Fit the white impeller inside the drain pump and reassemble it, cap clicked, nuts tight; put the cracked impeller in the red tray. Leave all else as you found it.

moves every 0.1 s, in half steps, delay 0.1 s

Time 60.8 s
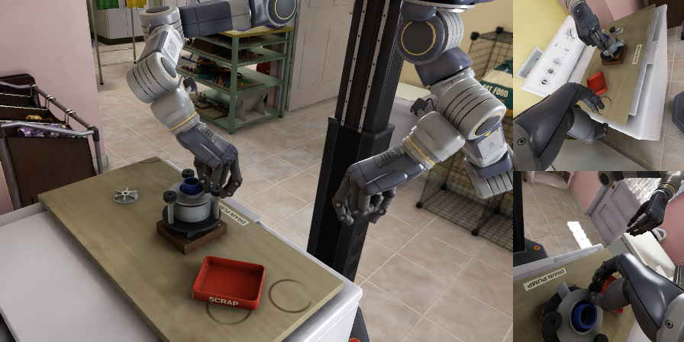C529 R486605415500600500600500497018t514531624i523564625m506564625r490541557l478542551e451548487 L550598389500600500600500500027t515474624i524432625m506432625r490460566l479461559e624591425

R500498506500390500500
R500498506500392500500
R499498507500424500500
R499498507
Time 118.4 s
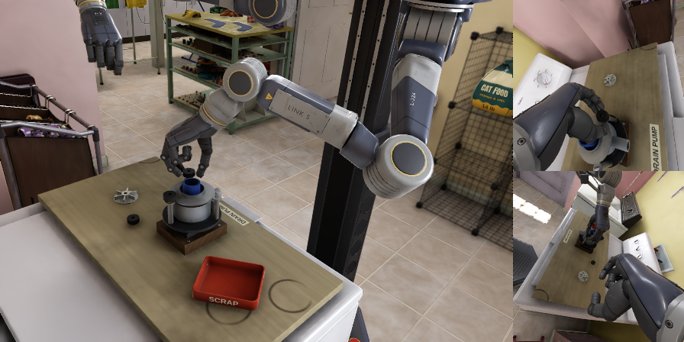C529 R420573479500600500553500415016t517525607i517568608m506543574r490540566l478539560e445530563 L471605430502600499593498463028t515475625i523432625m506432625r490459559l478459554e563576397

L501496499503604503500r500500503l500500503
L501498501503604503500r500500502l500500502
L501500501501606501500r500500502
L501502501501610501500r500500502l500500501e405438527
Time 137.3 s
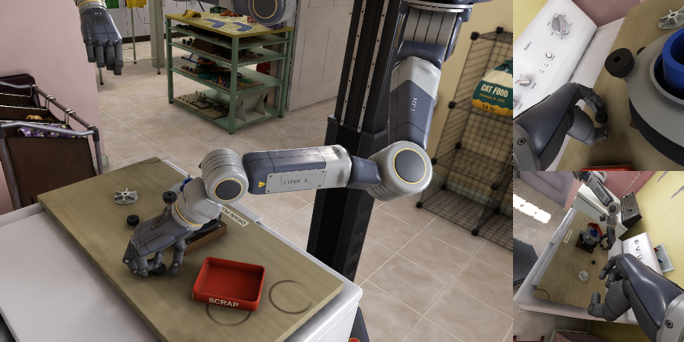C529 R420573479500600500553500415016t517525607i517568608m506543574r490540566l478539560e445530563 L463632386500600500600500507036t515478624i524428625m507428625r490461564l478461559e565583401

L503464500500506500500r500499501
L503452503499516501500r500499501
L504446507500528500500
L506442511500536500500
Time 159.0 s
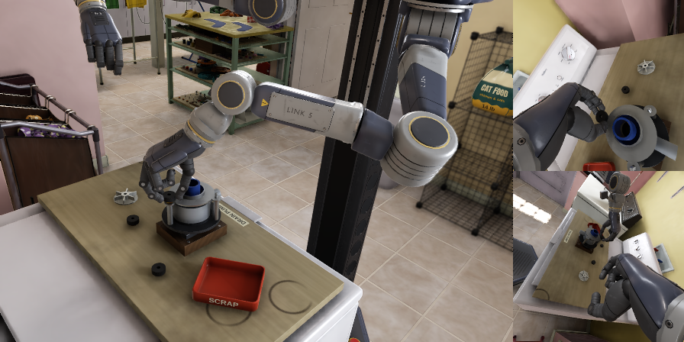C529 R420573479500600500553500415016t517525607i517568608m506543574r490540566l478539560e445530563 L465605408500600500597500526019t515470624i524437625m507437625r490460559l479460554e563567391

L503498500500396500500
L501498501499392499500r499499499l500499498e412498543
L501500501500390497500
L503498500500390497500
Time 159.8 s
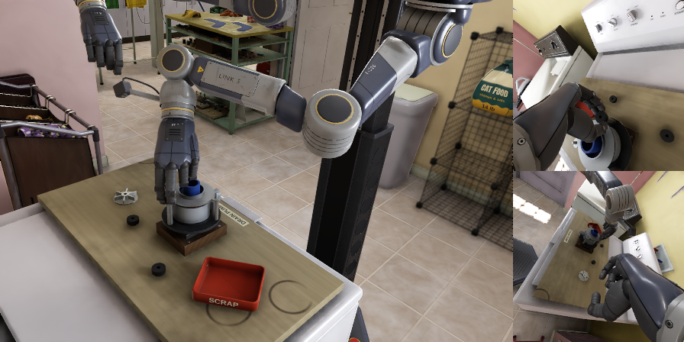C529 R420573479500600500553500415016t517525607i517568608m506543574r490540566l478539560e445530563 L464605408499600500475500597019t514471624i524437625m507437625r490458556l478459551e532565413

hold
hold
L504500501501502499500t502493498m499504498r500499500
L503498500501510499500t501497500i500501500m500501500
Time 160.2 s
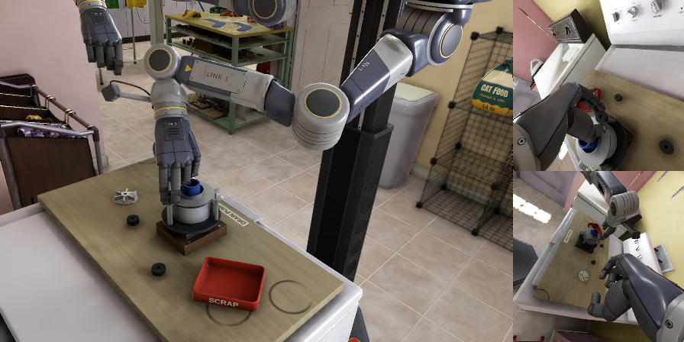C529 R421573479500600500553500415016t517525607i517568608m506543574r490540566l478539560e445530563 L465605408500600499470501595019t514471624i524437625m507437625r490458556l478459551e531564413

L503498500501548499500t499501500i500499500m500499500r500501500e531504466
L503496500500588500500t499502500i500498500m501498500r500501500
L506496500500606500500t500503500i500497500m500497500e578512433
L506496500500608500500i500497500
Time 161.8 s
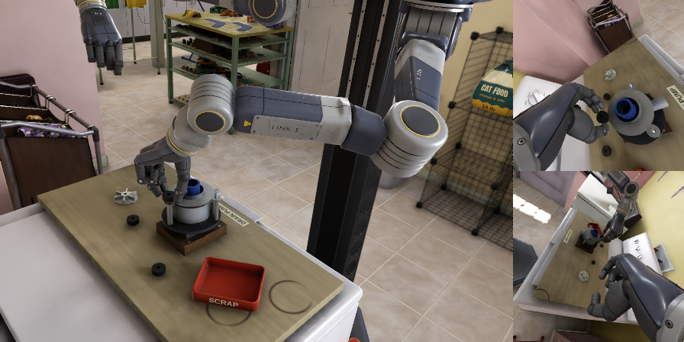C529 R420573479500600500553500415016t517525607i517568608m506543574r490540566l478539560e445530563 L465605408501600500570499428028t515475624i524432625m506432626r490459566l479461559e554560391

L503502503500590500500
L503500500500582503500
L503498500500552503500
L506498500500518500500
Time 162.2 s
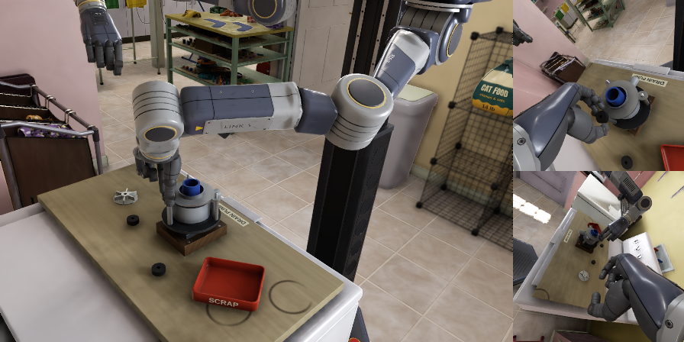C529 R420573479500600500553500415016t517525607i517568608m506543574r490540566l478539560e445530563 L464605408499600500514501401028t515475624i524432625m506432626r490459566l479461559e537553400

hold
hold
hold
hold
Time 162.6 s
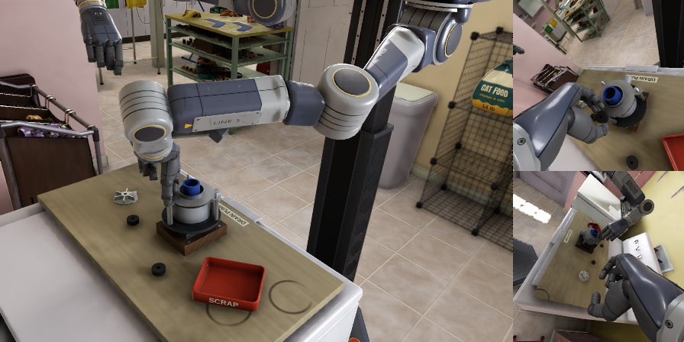C529 R421573479500600500553500415016t517525607i517568608m506543574r490540566l478539560e445530563 L465605408500600500510501401028t515475624i524432625m506432626r490459566l479461559e537552401

L503498503500498500500t500496500i500505500m500506499
L504498501500490500500
L504500499499460501500i500505500m500506500e545516466
L504500499499430501500t500499500i499501500m499500500
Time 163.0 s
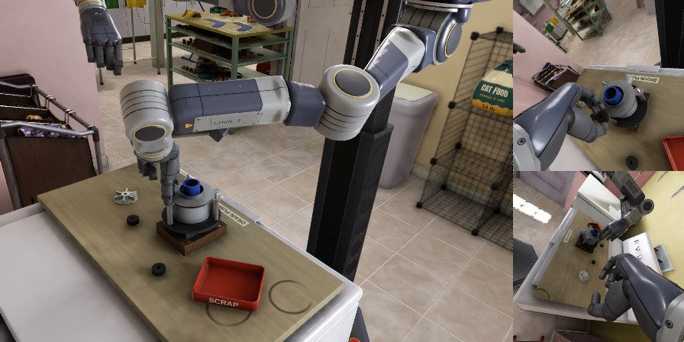C529 R420573479500600500553500415016t517525607i517568608m506543574r490540566l478539560e445530563 L464605408500600500518500402021t515472624i524436626m506437625r490459566l479461559e542554397

L508500500500414500500t501495499i499502499m500501499r500500499l500500499
L506500500501404501500t502491498i499504498m500503498r500500497l500500497e588534466
L503500500501404501500
L503498503501410501500i499505499m500506498r500500497l501500497
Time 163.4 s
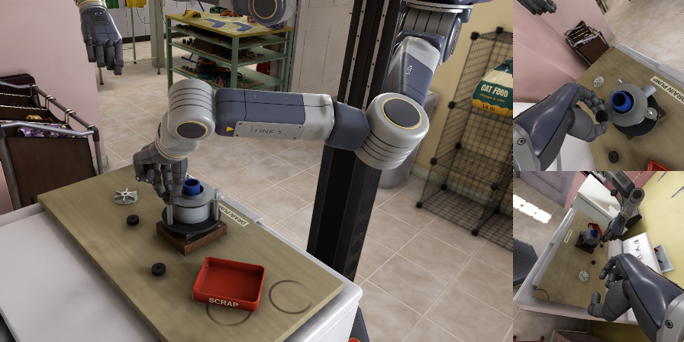C529 R421573479500600500553500415016t517525607i517568608m506543574r490540566l478539560e445530563 L465605407500600500575500434019t515470624i524437625m506437625r490459564l479461557e561561389

L503498503500414500500t501493498r500500497e540514491
L503498500500416500500l501499498
L504500501500416500500t501492498r500500497l500500498
L504500501500414500500
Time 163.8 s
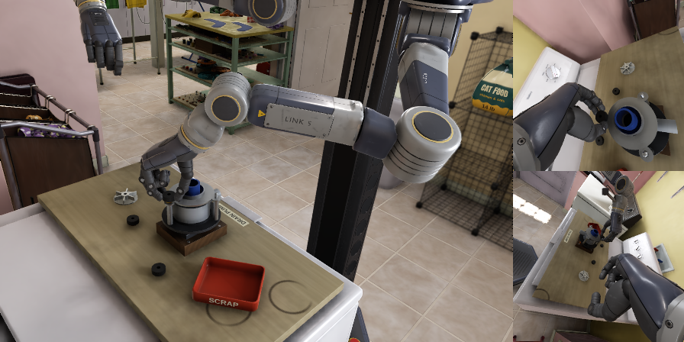C529 R420573479500600500553500415016t517525607i517568608m506543574r490540566l478539560e445530563 L465605408500600499600500493018t515471624i523437625m507437625r490459561l479460555e566563388

L503498500500408500500r500499497l500500498
L503500500500402500500e445506524
L503500500500396500500
L503500500500392500500r499499498l500499499e413500546
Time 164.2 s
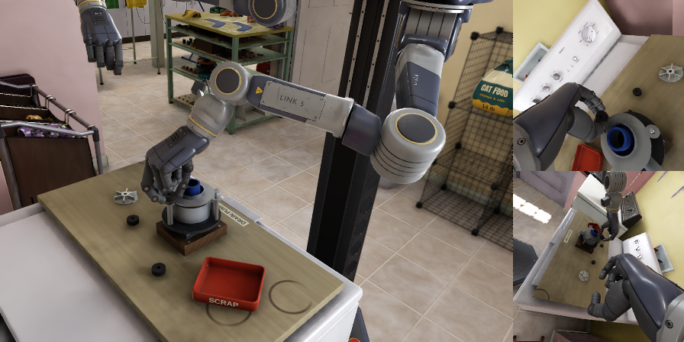C529 R420573479500600500553500415016t517525607i517568608m506543574r490540566l478539560e445530563 L465605408500600500580500559018t514471624i523437625m507437625r490459558l479460552e556565393

L503500500500390497500
L503498500500388497500
L503498500499388499500r500499499l500499499e410488571
L504500501499396499500
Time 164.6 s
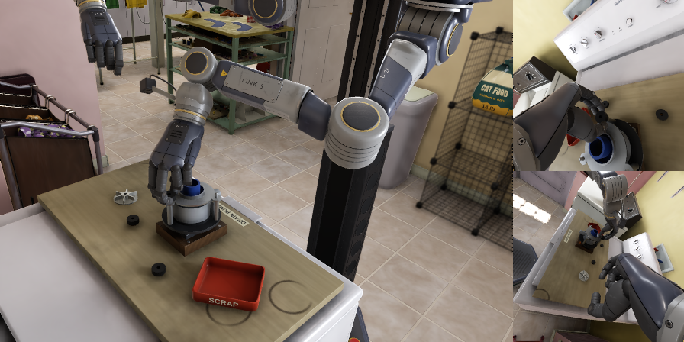C529 R420573479500600500553500415016t517525607i517568608m506543574r490540566l478539560e445530563 L464605408499600500510500599018t514471624i523438625m506438625r490458556l478459551e537564406

L504500501500432497500
hold
L506500500501494499500
hold
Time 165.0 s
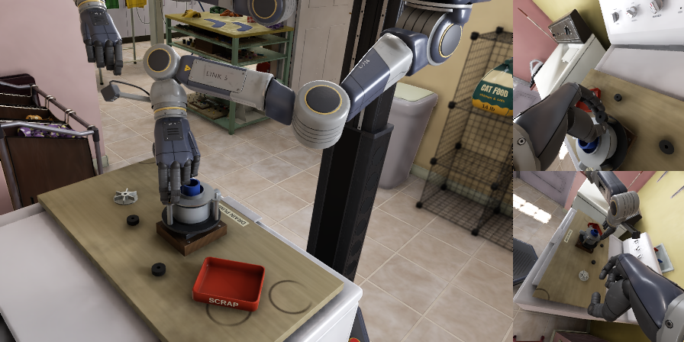C529 R420573479500600500553500415016t517525607i517568608m506543574r490540566l478539560e445530563 L464605408500600500470500595018t514471624i523438625m506438625r490457556l478458551e531563412

Lt502494499i500502500m500503499
L504498501500502500500t500498500i500501500m500501500
L504498501500510500500t499500500i500499500m500499500
L503498500500544500500t499502500i500498500m500498500
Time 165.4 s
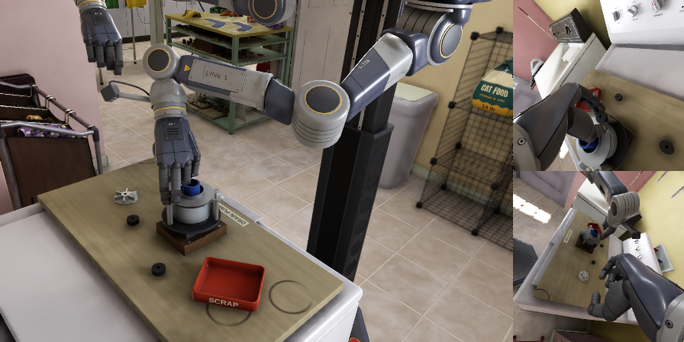C529 R420573479500600500553500415016t517525607i517568608m506543574r490540566l478539560e445530563 L465605408500600500471500596020t514472624i524437626m507437625r490457556l478458551e532563412

L503498500500584500500t500503500i500497500m500497500e558508442
L504496499500604500500t500503500
L506496500500608500500t500501500e585504435
L504496501501610501500i500498500m500498500r500501504l500502504
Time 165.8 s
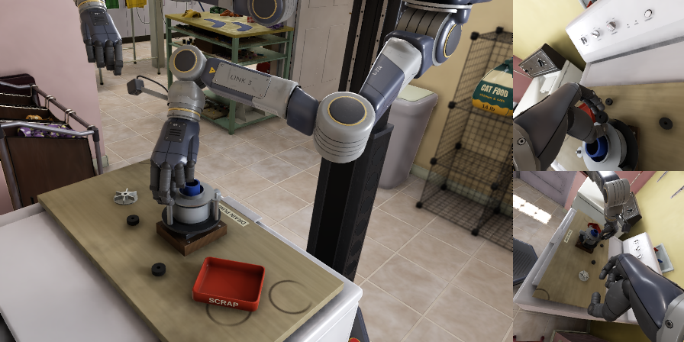C529 R420573479500600500553500415016t517525607i517568608m506543574r490540566l478539560e445530563 L465605408501600499534500594026t514475624i524434626m507434625r490457556l478458551e547565398

L503496500503608500500t501500500i500498500m500498500r500501503l500501503e586498450
L503496500500602500500r500502506l501502505
L503494500499598501500i500499500m500499500r500501504l501500503e559478466
L503496500501592501500r500500504l500500503
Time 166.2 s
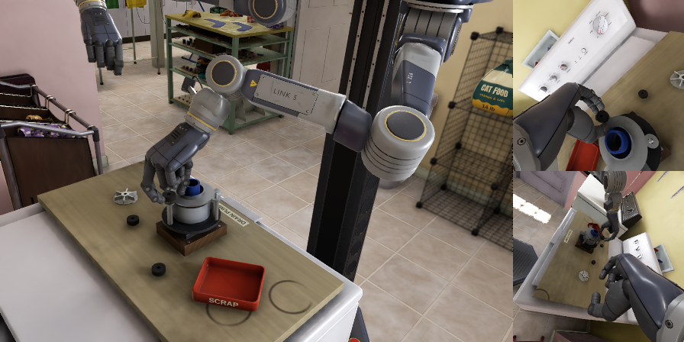C529 R420573479500600500553500415016t517525607i517568608m506543574r490540566l478539560e445530563 L465604408501600499591500541027t515474624i524432626m507432625r490459561l478460555e563563389

L501498496503584500500r500499503l500500503
L500498497501580501500r500500502l500500502e506490494
L501498499501582501500r500500502
L501500499501584501500r500501501l501500501
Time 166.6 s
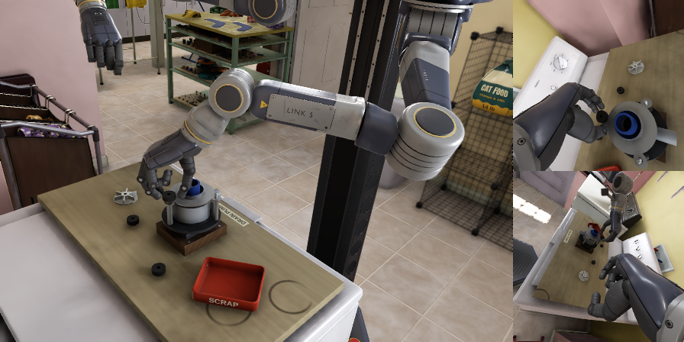C529 R420573479500600500553500415016t517525607i517568608m506543574r490540566l478539560e445530563 L465604408500600499597499477028t515474624i524432626m507432625r490459565l478460558e565560387

L503502500501586501500r500501501
L503502500500592500500
L501502501500596500500l500501500
L501502501500592500500e405460539
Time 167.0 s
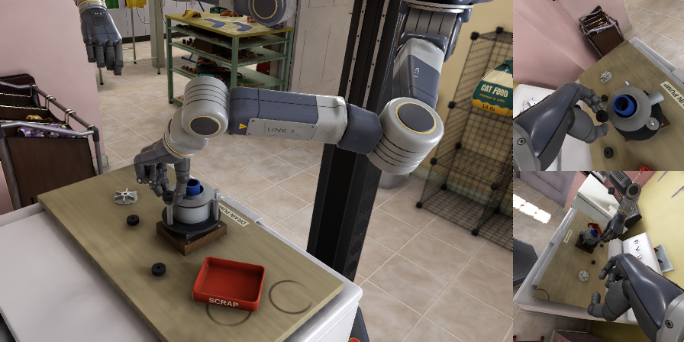C529 R420573479500600500553500415016t517525607i517568608m506543574r490540566l478539560e445530563 L465605407501600500562500421028t515474624i524432626m507432625r490460566l479460559e552559392

L503500500499588501500
L503498500500566503500
L504498501501530501500
hold
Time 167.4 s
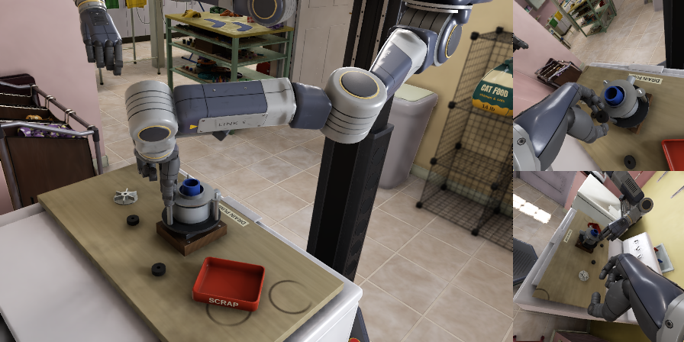C529 R420573479500600500553500415016t517525607i517568608m506543574r490540566l478539560e445530563 L464605408500600501511501401028t515474624i524432626m507432625r490460566l479461559e537552400

hold
hold
hold
Lt500496500i500505500m500504500
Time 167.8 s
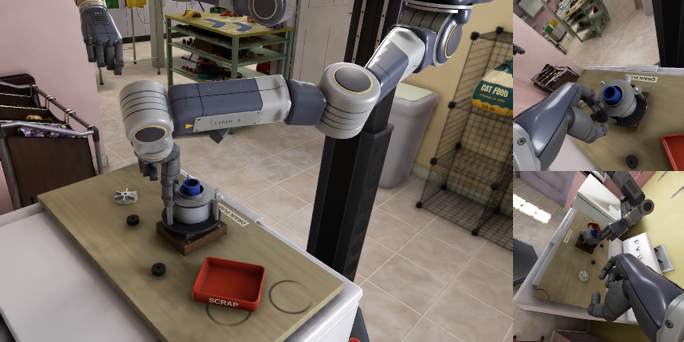C529 R421573479500600500553500415016t517525607i517568608m506543574r490540566l478539560e445530563 L465605407500600501510501401028t515474624i524432626m507432625r490460566l479461559e537552400

L503500503500490500500t500495500m500505500
L504500501499460499500i500506500m500505500
L507500499497430500500t501500500i500501500m499500500e580532453
L507498499500412503500t501496499i499502499m500501499
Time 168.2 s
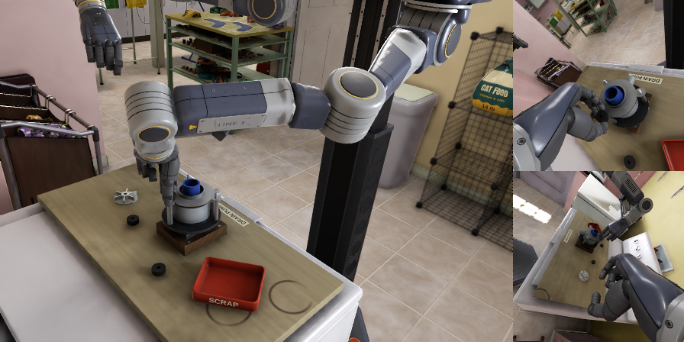C529 R420573479500600500553500415016t517525607i517568608m506543574r490540566l478539560e445530563 L464605408501600499531499405020t514472624i524436626m507437625r490460566l479461559e547556394

L506498500501404501500t502491497i499504498m500503498r500500497l501499498e589530464
L503498500501404501500i499505498
L501498501501412501500t501492498i499506498m500505498r500500497l501500497
L501498501500418500500r500500497l500500498
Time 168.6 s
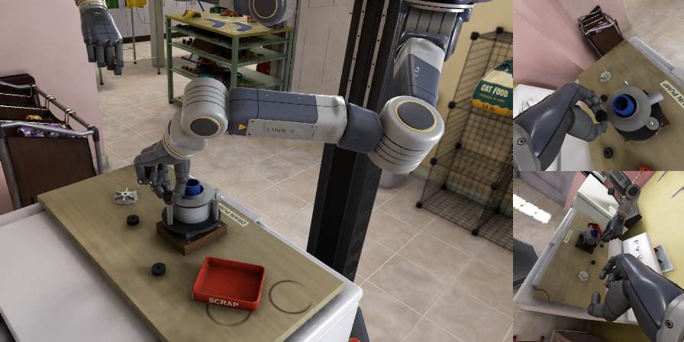C529 R420573479500600500553500415016t517525607i517568608m506543574r490540566l478539560e445530563 L465606407500600500585500448019t515470623i524436625m506436625r490460563l479460557e564561388

L503498500500418500500r500500497l500500498
L503498500500418500500i499505499r500500497l500500498
L503498500500418500500
L503498500500414500500r500499497l500499498
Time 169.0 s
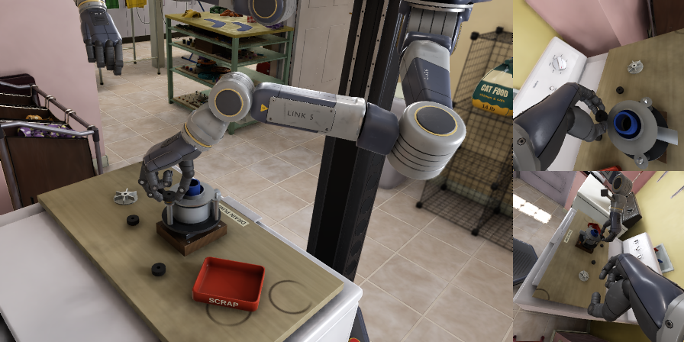C529 R420573479500600500553500415016t517525607i517568608m506543574r490540566l478539560e445530563 L465605408501600500600499506018t515470624i524437625m507437625r490460560l479461554e566561387

L503498500499408501500
L503498500499400501500
L503498500500394500500r499499499l500499498e417504541
L501498499500392500500
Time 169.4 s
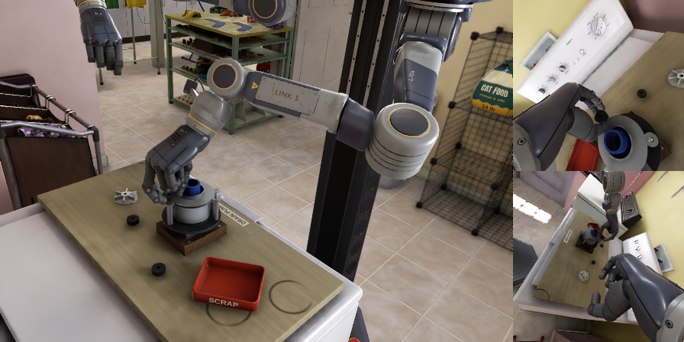C529 R420573479500600500553500415016t517525607i517568608m506543574r490540566l478539560e445530563 L465605408500600500571500571018t515470624i524437625m507437625r490459557l479459553e553563394

L501498499499390499500e410496560
L504498499499390499500m499503499r500499499l500499499
L504498499500390500500
L504498499500420500500e444486554
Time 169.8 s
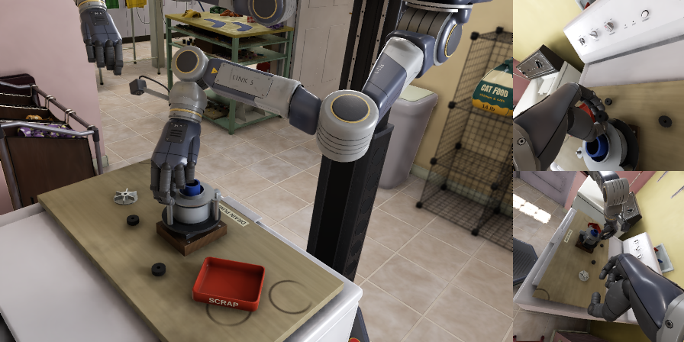C529 R420573479500600500553500415016t517525607i517568608m506543574r490540566l478539560e445530563 L465605408500600500495500600018t515470624i523437625m506437625r490458556l478458551e534563408

L506498500499466499500
L506498500t500493498i500504499r500499500
L506498500500500500500t500494499i500503500m501502500l501501501
hold
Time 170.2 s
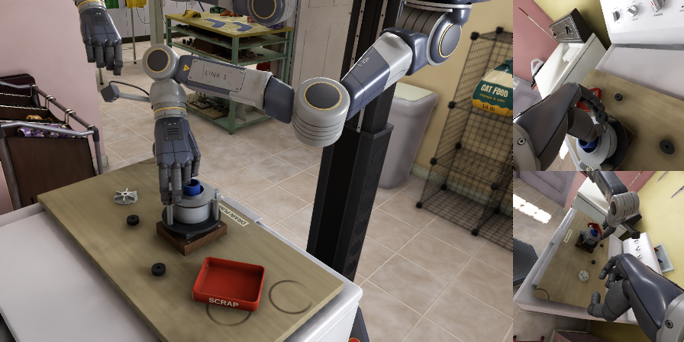C529 R420573479500600500553500415016t517525607i517568608m506543574r490540566l478539560e445530563 L465605408501600500470500595019t515471624i524437625m506437625r490457556l478458551e531562411

Lt500497499i500501499m500501499
L503500500500504500500t500500499i500500499m499500499r500501500l500499499
L501498499500534500500t500501500i500498500m499498500
L503496497501576501500t500503500i499497500m500497500
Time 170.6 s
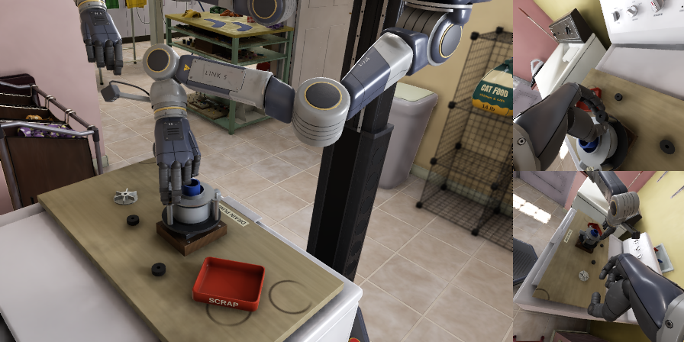C529 R420573479500600500553500415016t517525607i517568608m506543574r490540566l478539560e445530563 L465605408501600500474501597020t515471624i524436625m506436625r490458556l478458551e533562409

L504496499501600501500m500497500e573506432
L506496500500608500500i500498500
L504496501500610500500e586498439
L504496501501610501500i500498500m500499500r500500503l500501501
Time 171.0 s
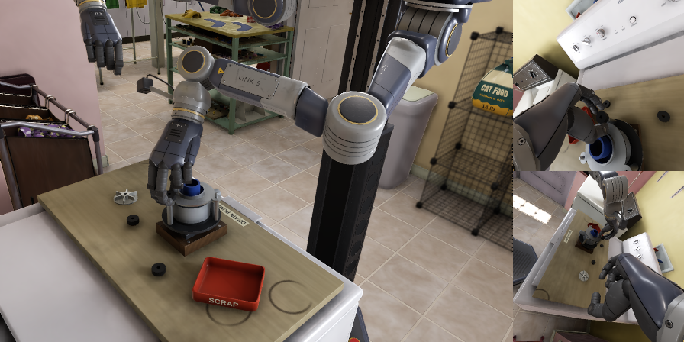C529 R421573479500600500553500415016t517525607i517568608m506543574r490540566l478539560e445530563 L465605407501600499547500588026t515474624i524433625m506433625r490458556l478458550e550563395

L503496503501604501500r500501504l501502505e580492456
L501496501501598501500r500501507l500502504
L503496500501594501500l501502506e549478473
L503498500501588501500r500501504
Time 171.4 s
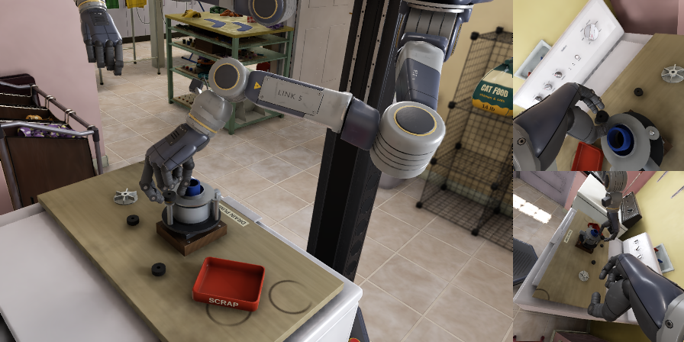C529 R420573479500600500553500415016t517525607i517568608m506543574r490540566l478539560e445530563 L465604408501600499596499529027t515474624i524432625m506432625r490459562l478460555e565560387

L503498497501582501500r500500502l501501504
L500498497501580501500r500500502l500500502
L501498499501580501500
L501500501501582501500
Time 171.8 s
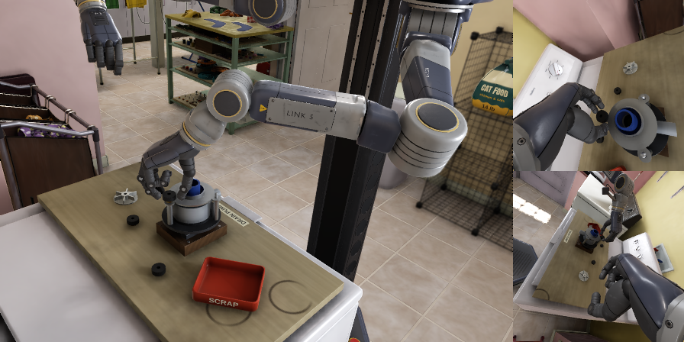C529 R420573479500600500553500415016t517525607i517568608m506543574r490540566l478539560e445530563 L465604407500600499594499467027t515474624i524432625m506432625r490460566l479461559e565560387

L501502501500588500500e442490519
L503502500500596500500
L503500500500594503500
L501502501500588503500
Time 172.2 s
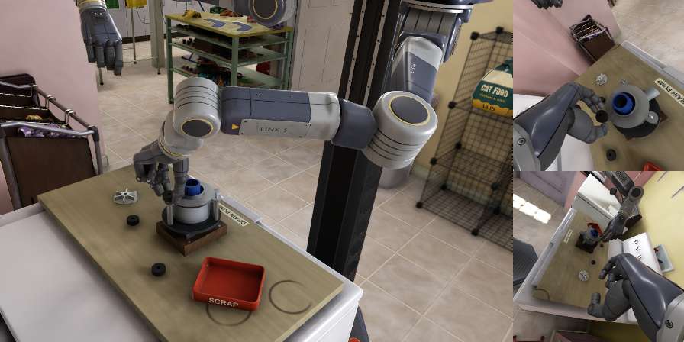C529 R420573479500600500553500415016t517525607i517568608m506543574r490540566l478539560e445530563 L465605407500600500553500415027t515474624i524432625m506432625r490460566l479461560e549556393

L503502500500578500500
L504498501500546500500
hold
hold
